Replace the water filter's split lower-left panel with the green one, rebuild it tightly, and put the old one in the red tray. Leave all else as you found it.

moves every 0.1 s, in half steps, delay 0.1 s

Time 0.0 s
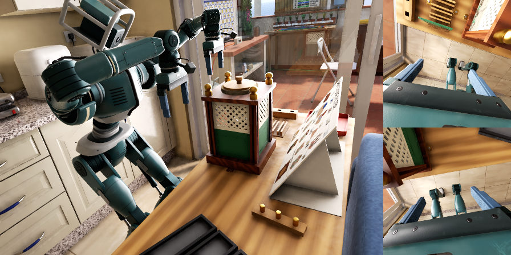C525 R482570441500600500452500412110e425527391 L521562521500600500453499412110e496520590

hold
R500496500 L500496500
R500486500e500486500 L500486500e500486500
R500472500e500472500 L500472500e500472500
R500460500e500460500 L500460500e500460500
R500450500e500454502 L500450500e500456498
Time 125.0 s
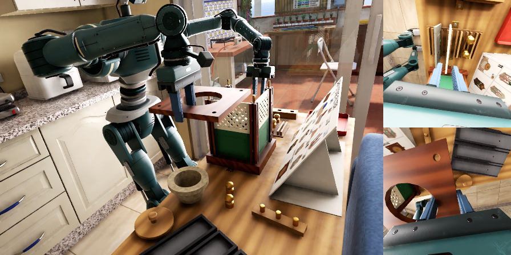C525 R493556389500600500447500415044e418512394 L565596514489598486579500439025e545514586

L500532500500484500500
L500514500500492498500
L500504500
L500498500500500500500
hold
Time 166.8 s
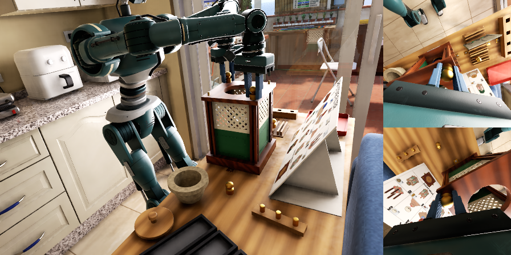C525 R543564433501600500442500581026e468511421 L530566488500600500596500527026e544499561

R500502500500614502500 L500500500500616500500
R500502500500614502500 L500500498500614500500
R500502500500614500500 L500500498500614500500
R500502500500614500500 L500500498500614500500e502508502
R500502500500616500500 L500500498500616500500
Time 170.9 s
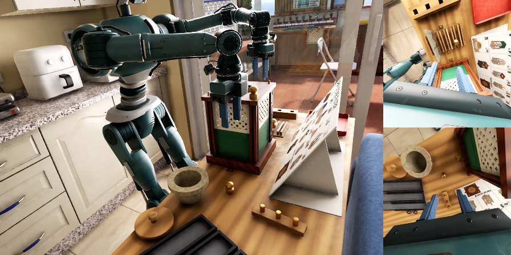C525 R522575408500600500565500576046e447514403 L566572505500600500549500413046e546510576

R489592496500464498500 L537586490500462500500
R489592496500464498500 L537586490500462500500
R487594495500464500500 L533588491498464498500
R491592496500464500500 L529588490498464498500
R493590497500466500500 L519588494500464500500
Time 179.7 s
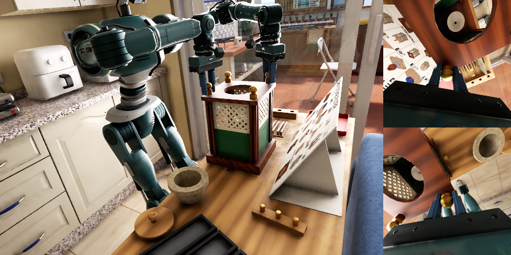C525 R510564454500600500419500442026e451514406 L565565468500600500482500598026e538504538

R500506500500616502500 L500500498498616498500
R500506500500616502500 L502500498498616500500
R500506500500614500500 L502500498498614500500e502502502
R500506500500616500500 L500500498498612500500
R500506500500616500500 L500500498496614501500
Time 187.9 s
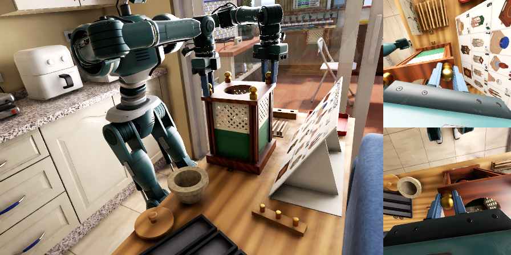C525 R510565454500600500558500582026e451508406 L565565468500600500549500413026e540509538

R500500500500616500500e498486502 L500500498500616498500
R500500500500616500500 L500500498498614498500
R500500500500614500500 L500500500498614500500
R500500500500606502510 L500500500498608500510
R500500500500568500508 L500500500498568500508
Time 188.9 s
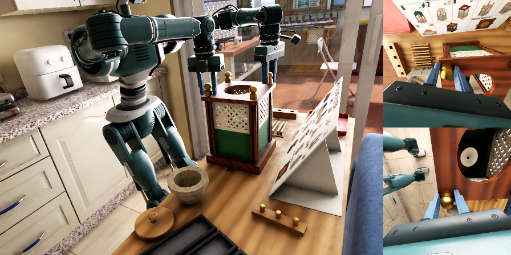C525 R510565454500600500593500463033e451505407 L565565468500600500427500432034e540511538

R500500500500390500500e500506498 L500500500500390500500
R500500498500386500500 L500500500500386500500
R500500498502386498500 L500500500500386500500e498488500
R500502500502384500500 L500500500500384500500
R500500500500386500500 L500500500500386502500
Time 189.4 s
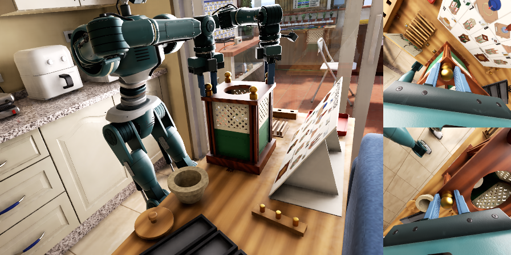C525 R510565454500600500585500552034e451507406 L565566468500600500511500401034e540510538

R500500502500386498500 L500500500500386502500
R500500500500384498500e500502500 L500500500500386500500
R500500500500384500500 L500500500500386500500
R500500500500386500500 L500500500500384500500
R500500500502386500500 L500500500500384500500
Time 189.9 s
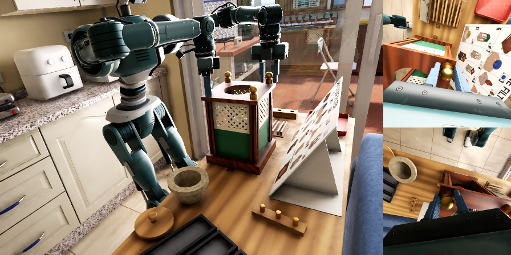C525 R509565454500600500498500600034e451509406 L565565468500600500591500458034e540509538

R500500500502386500500 L500500500500386500500
R500500500500386500500 L500500500500386500500
R500500500500386500500 L500500500500386500500
R500500500500384500500e500500500 L500500500500386500500
R500500500502386498500 L500500500500386502500e497488496
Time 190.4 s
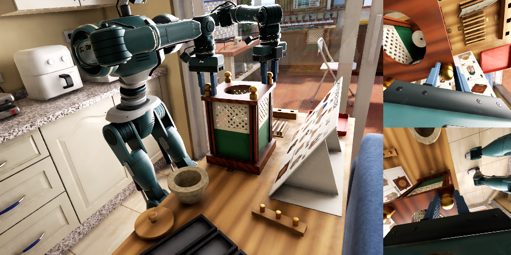C525 R509565454500600500413500549034e451512406 L565566468500600500582500558034e539507538

R500500500502386498500 L500500500500384502500
R500500500500386500500 L500500500502384500500
R500500500500386500500 L500500500502386500500
R500500500500386500500 L500498500500386500500
R500500500500386500500 L500500500500386500500
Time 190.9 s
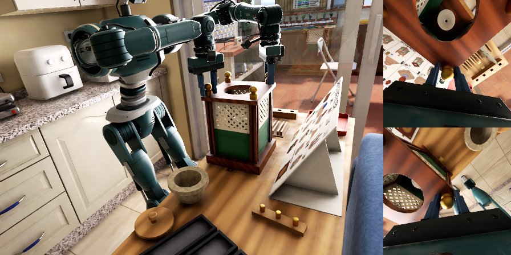C525 R509565454500600500419500441034e451514405 L565566468500600500481500598034e539504538

R500500500500386500500 L500500500500386500500
R500500500500386500500 L500500500500386502500
R500500500500384500500e500498500 L500500500500386502500
R500500500500392500500 L500500500500394500500
R500500500500432500500 L500500500500432500500
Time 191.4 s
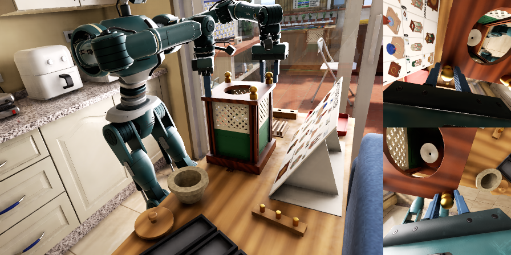C525 R509565454500600500500500400034e452515406 L565566468500600500410500543034e538503537

hold
R500500500500496500500
R500500500500500500466 L498500500500500500466
hold
L500500500
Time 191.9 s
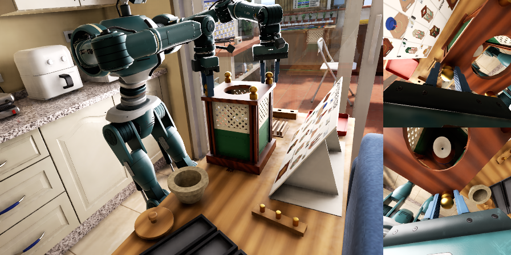C525 R509565454500600500530500405028e452515406 L565566468500600500401500514032e538502537

hold
hold
hold
R500500500500546500500 L500500500500546500500
R500500500500592500500 L500500500500592500500
R500500500500614500500 L500500500500614500500
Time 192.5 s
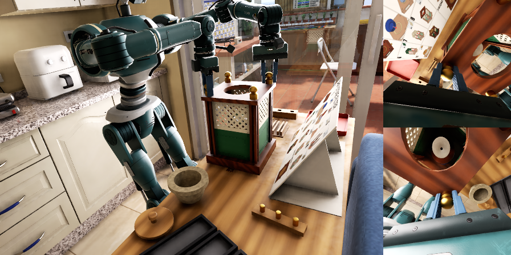C525 R509565454500600500519500402026e452515406 L565565468500600500403500525025e538503537

R500500500500614500500 L500500500500614500500
R500500500500614500500 L502500500500614498500e500502502
R500500500500614500500e498486500 L502500500500614498500
R500500500500614500500 L502500500498614498500
R500500500500616500500 L502500500498616500500
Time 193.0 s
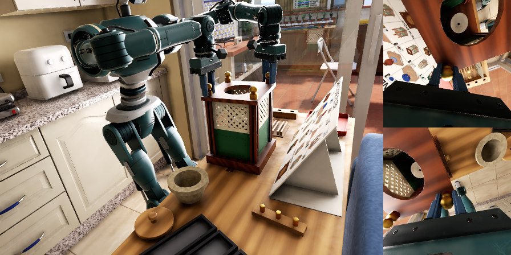C525 R509565454500600500425500433026e451514406 L565566468500600500472499596025e538505537

R500500500500616502500 L502500500498616500500
R500500500500614502500 L502500500498614500500
R500500500500614502500 L500500498498614500500
R500500500500614502500 L500500498498614500500
R500500500500614502500 L500500498498614500500
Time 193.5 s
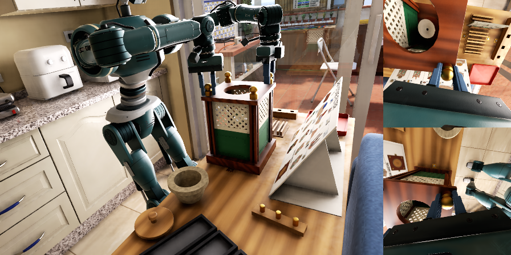C525 R510565454501600500405501531026e451512406 L565566468500600501569499572025e539507538

R500500500500616502500e500488502 L500500498498616500500
R500500500500616502500 L500500498498614500500
R500500500500616502500 L500500498498616500500
R500500500500614502500 L500500498498614500500
R500500500500614502500 L500500498498614502500
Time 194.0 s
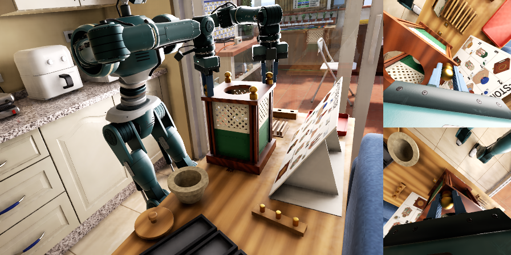C525 R510565454501600500489501599026e451510406 L565566468501600501594500467025e540509538

R500500500500614502500 L500500498498616502500
R500500500500614502500e500486502 L500500498498614502500e500502500
R500500500500616502500 L498500500498614502500
R500500500500616502500 L498500500498616502500
R500500500500614502500 L500500500498616500500
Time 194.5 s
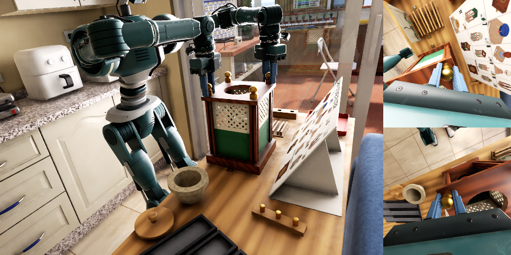C525 R510565454500600499573500568026e451508406 L565566468500600500530500405025e540510538

R500500500500614500500 L500500500500614500500
R500500500500614500500 L500500500500614500500
R500500500500608502510e498484502 L500500500500608500510
R500500500502570500508 L500500500500570500509
R500500500502526500500
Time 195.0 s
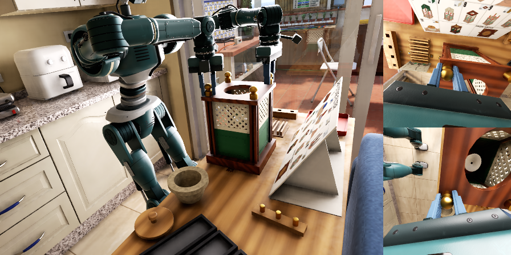C525 R510565454500600499596500472028e451505407 L565566468500600500433500425029e540511538

hold
R498500500500492502500 L500500500500492500500
R498500500500452500500 L500500500500454502500
R500500500500412500500 L500500500500412502500
R500500500500390500500 L500500500500390500500
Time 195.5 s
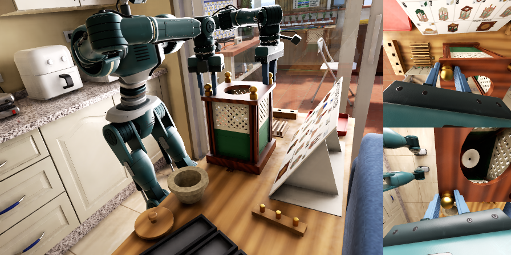C525 R509565454500600500599500483034e451506406 L565566468500600500442500419034e540511538

R500500502500386498500 L500500500500386500500e500490500
R500500500500386498500 L500500500500386500500
R502500500500386500500 L500500500500386500500
R502502500500384500500 L500500500500384500500
R500500500502386500500e500502500 L500500500500386500500
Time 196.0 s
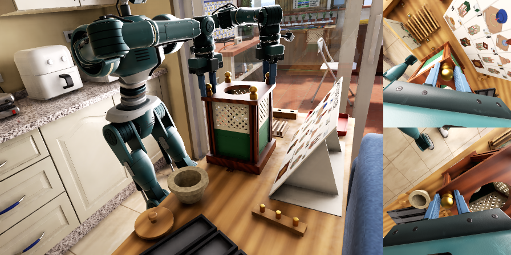C525 R510565454500600500573500569034e451508406 L565566468500600500531500405034e540510538

R498500500502386500500 L500500500500386502500
R500500500500386498500 L500500500500386502500
R500500500500386498500 L500500500500386500500
R500500500500386500500 L500500500500386500500
R500500500500386500500 L500500500500386500500
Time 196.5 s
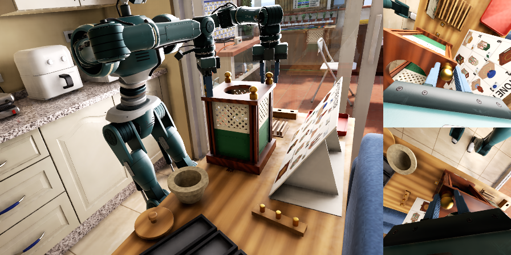C525 R509565454500600500467500595034e451511406 L565566468500600500599500488034e540509539

R500500500500386500500 L500500500502386500500e496488499
R500500500500386500500 L498500500502386502500
R500500500502386500500 L500498498500386500500
R500500500502386500500 L500500500500386500500
R500500500500386500500e500500500 L500500500500386500500
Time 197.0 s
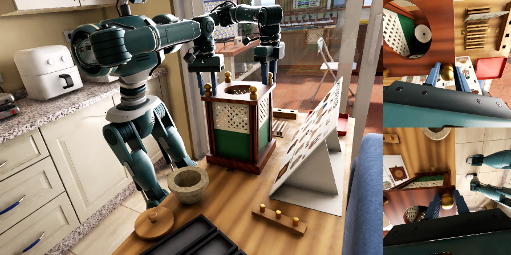C525 R509565454500600500405500530034e451513406 L565566468500600500568500573034e539507538

R500500500500384500500 L500500500500384500500
R500500500500384500500 L500500500500386500500
R500500500500386500500 L500500500500386500500
R500500500500386500500 L500500500500386502500
R500500500502386500500 L500500500500386502500
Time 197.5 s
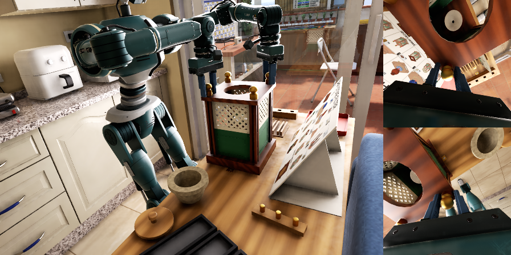C525 R509565454500600500426500433034e451514406 L565566468501600500471500596034e539505538

R500500500502386500500e500502500 L500500500500384500500e495484497
R500500500500386500500 L500500500502384500500
R500500500500392498500 L500500500500392500500
R500500500500430500500 L500500500500432500500
R500500500500474500500 L500500500500474502500
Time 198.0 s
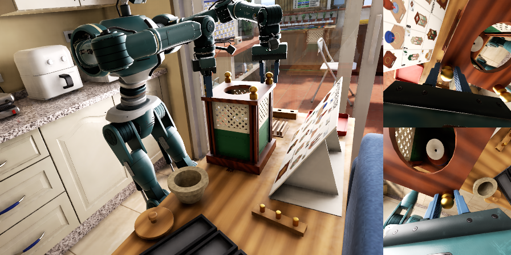C525 R509565454500600500519500402034e452516406 L565566468500600500403500525034e538502537

hold
R500500500500500500466 L500500500500500500466
hold
hold
hold
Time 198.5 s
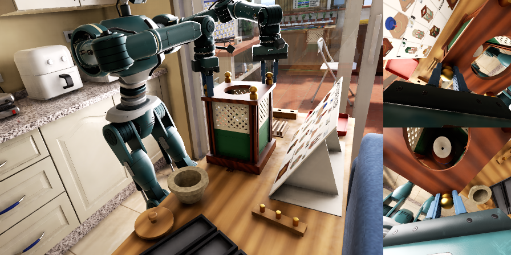C525 R509565454500600500530500405026e452516406 L565566468500600500401500514026e538502537

hold
hold
R500500500500546500500 L500500502500546500500
R500500500500594500500 L500500500500594500500
R500500500500614500500e498488500 L500500500500614500500
R500500500500614500500 L500500500500614500500
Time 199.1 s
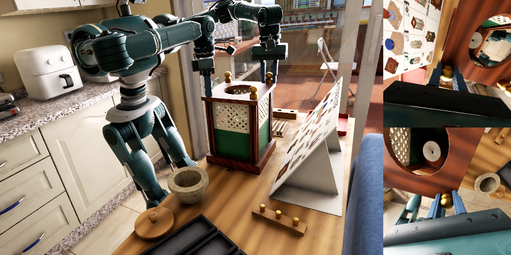C525 R509565454500600500488500401026e452516406 L565566468500600500416500554026e538503537

R500500500500614500500 L502500500500614500500
R500500500500614502500 L502500500498614500500
R500500500500614502500 L502500500498614500500
R500500500498614502500 L502500500498614500500
R500500500498614502500 L502500500498614500500e502500502
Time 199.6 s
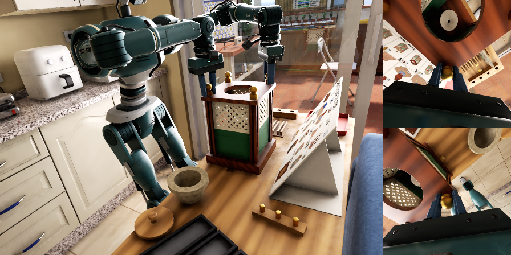C525 R510565454500600500409500459026e451514405 L565566468500600501503499600026e539506537

R500500500500616502500 L502500500498614500500
R500500500500614500500 L502500498498614500500
R500500500500614502500 L502500498498614500500
R500500500500614502500 L500500498498616500500
R500500500500614502500e500488502 L500500498498614500500
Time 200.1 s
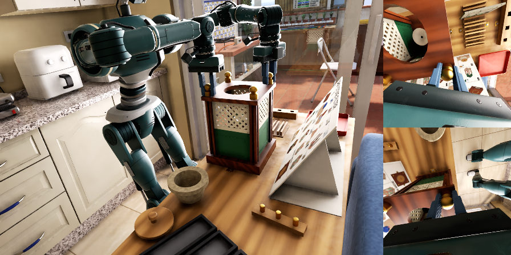C525 R510565454501600500419500558026e451512405 L565566468500600501588499548026e539507538

R500500500500616502500 L500500498498614500500
R500500500500616502500 L500500498498614500500
R500500500500614502500 L500500498498616500500
R500500500500614502500 L500500498498616502500
R500500500500616502500 L500500498498616502500
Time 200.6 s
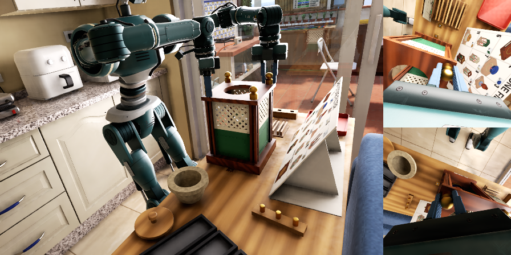C525 R510565454501600500508500600026e451510406 L565566468501600500586500449026e540509538

R500502500500618500500e498488500 L500500498500616500500
R500502500500618500500 L502500502500616498500
R500502500500610500500 L502500500500610500500
R500500498500572502500 L498500498500572500500
L498500500500530500500
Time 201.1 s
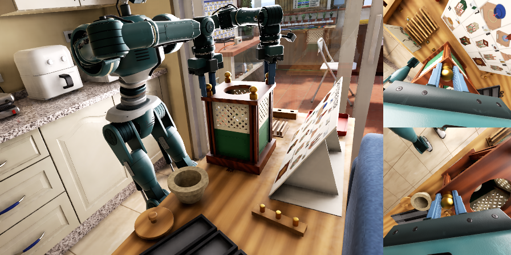C525 R509565454500600500589500546026e451508406 L565566468500600500503500400026e540511538

L500500500
hold
R500500500500504500500
R500500500498516500500
R500500500498528500500
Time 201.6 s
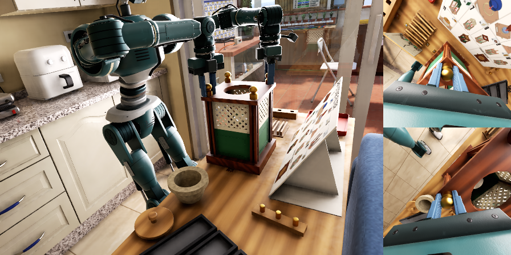C525 R509565454500600500591500542026e451508406 L565566468500600500501500400026e540511538

R500500500500522500500
hold
hold
R500500500500502500514 L500500500500502500514
hold
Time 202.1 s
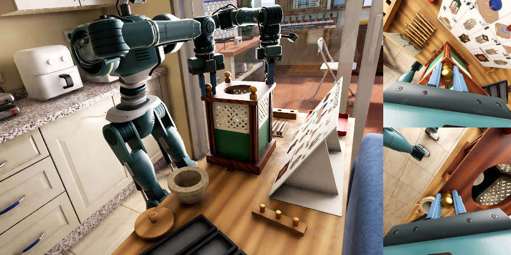C525 R510565454500600500595500532026e451508406 L565566468500600500501500400026e540511538

L500500500
hold
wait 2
R500486500500502500500 L500484500500496500500
R500466500500506500500 L498464500500490502500
R499436496500508500500 L499434504499480504500
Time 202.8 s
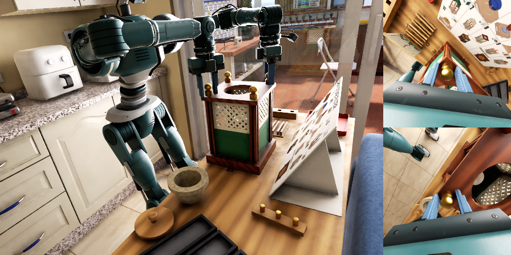C525 R510563454500600500595500530040e451506406 L565564468500600500502500400040e540509538

R494420489500510500506 L497418517499472504484
R474438463500514500500e458468486 L498440551499468504500
R452472436500514500500 L497478584499468506500e528480594
R440500419500514500500 L498504607499466506500
R438514417500514500500 L496514609499466506500
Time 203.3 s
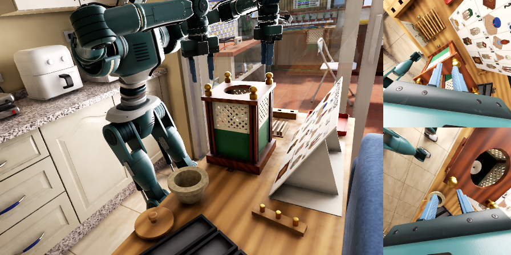C525 R503550444500600500598500520046e437501401 L564551480496600498528499404024e544503555

R439530421498514502500 L495530605499466506500
R444544426498514502500 L494546599499466506500
R449560433500514500500 L492564590497466507500
R453572440500512500500 L489578576497466505500
R456580446500512500500 L488590560497466505500
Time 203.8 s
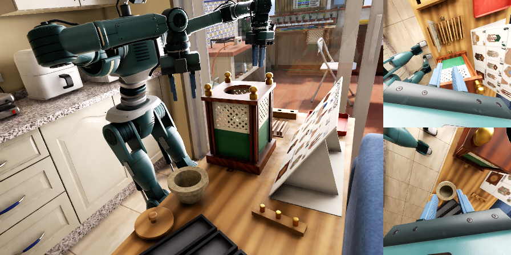C525 R489559426500600500600500508046e420508395 L562560504492600494553499415024e545507579

R461582449500512500500 L488596550497468505500
R461584451500514500500 L489602543497468507500
R464584452498514500500e457524501 L489602537497470505500e490532541
R464586454498512500500e464520501 L493598526497470505500
R467588458500512500500 L495590515496474503500
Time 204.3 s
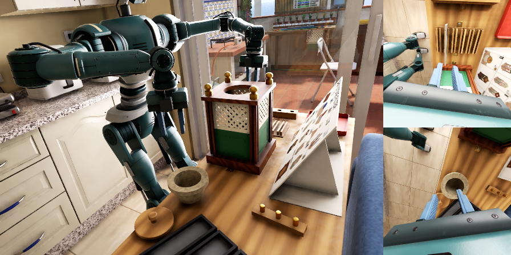C525 R479581412500600500600500496046e406517394 L559585517491599489576500435024e543518594

R475588470500512500500 L499570506496480503500
R486582482500512500500 L498550502498486500500
R494566491500510500500 L500524500498492500500
R497544496 L500508500
R500522500
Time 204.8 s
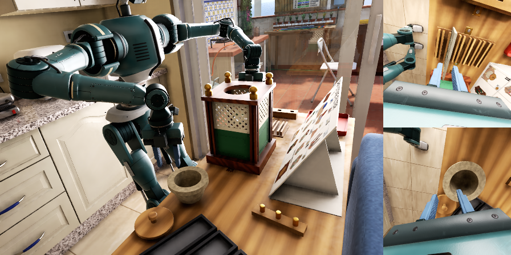C525 R473604405500600500599500485046e403524394 L558602519491598485586500448024e542524595

hold
hold
hold
R498510500500502500494
R498522500
R498536500
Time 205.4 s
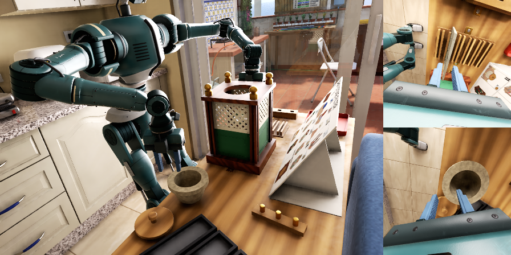C525 R473606405500600500599500485041e403524394 L558602519491598485585500448024e542524595

R498544500
R498542500
R500530500
R500514498
R500504500
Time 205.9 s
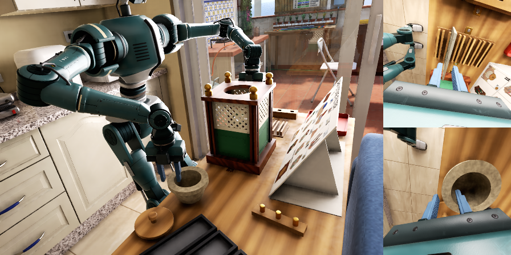C525 R473616405500600500599500485040e406528394 L558602519491598485585500448024e542524596

hold
R500500500500500500460
hold
hold
hold
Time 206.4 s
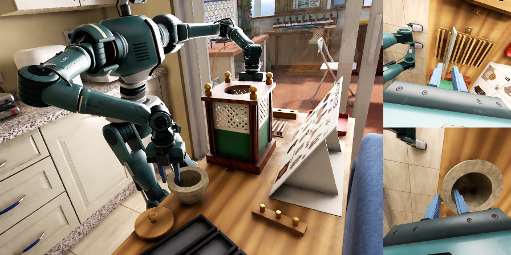C525 R473617405500600500599500485028e406528394 L558602519491598485585500448024e542524596

hold
hold
R500500500
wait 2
R500484500
R500462500e487480499
R506428501e485470499
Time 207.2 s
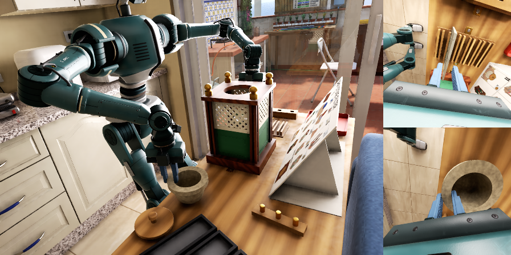C525 R472616405499600500599501484022e406528394 L558602519491598485585500448024e542524595

R509400504
R520388510
R530392518
R542398524
R547398527
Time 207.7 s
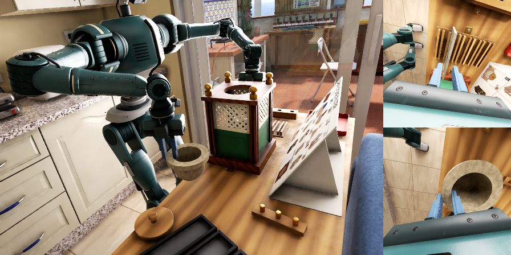C525 R477590408499600500599501484022e406519394 L558602519491598485585500448024e542524596

R547400529
R547400529e546458503
R547402529
R549400529
R550402534
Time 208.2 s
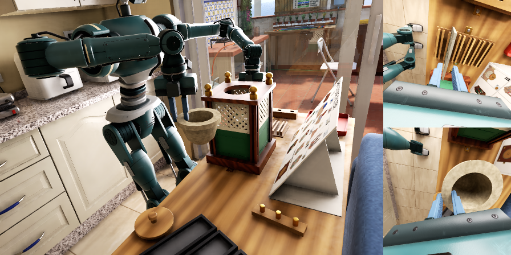C525 R488566415499600500599501484022e416511394 L558602519491598485585500448024e542524596

R551408540
R556424554
R561440567
R564460581
R562478589
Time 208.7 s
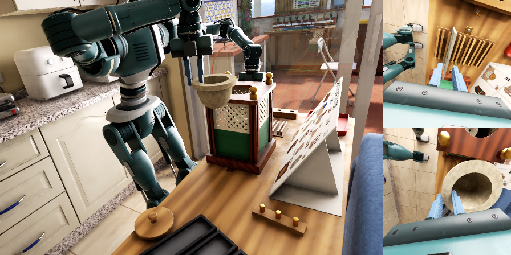C525 R503544430499600500599501484022e437500401 L558602519491598485585500448024e542524595

R560492594e578478543
R560496594e578480549
R558498592e577486553
R555498587e571492555
R543498567e553492546
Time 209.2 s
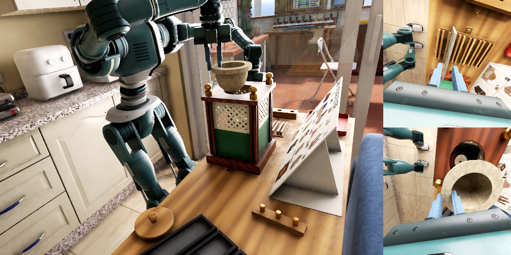C525 R517543452499600500599501484022e454496412 L558602519491598485585500448024e542524595

R527498543
R512496520
hold
hold
hold
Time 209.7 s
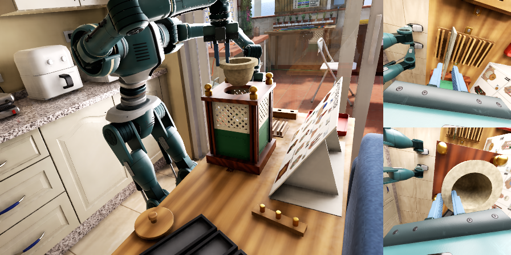C525 R524543463499600500599501484022e463496419 L558602519491598485585500448024e542524595

R500512500
R500528500499500496500
R500544500
R500552500
R500556500500500498500
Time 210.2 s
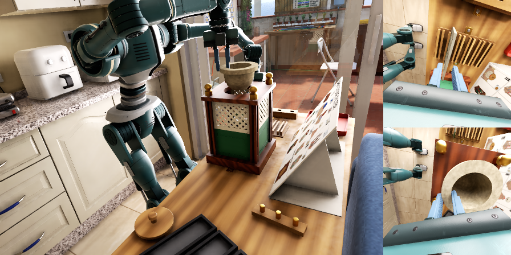C525 R524550463500600500599500484022e463500418 L558602519491598485585500448024e542524596

R500554500499500496500
R498544500
R498534500
R500524500
R500520500500500500518
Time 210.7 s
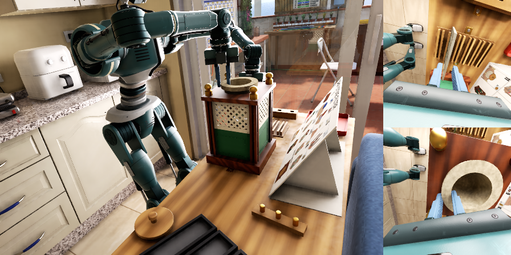C525 R524563463501600500599499484022e463505416 L558602519491598485585500448024e542524596

R500510500
hold
hold
hold
hold
R500484500500502500500
